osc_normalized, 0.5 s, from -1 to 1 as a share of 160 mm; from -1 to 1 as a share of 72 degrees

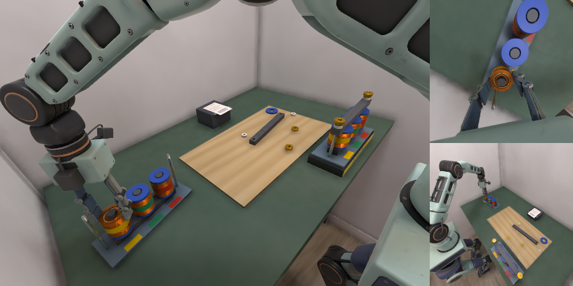R 533 384 899, 0 0 -100, -66 -75 0, 57. Base. Camera 129 384 1276, 64 -52 -57, -68 -73 -9

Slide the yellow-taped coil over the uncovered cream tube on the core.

[0.000, 0.000, -0.016, 0.000, 0.000, 0.000, 0.02, 0.000, 0.000, 0.000]
